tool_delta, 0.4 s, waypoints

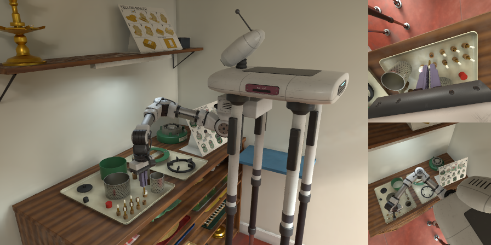R -193 647 1098, 0 100 0, -61 0 -80, 6. Base. Camera 1613, -1 31 95, 100 2 0

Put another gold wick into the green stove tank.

R437389436500500521494 B500500500
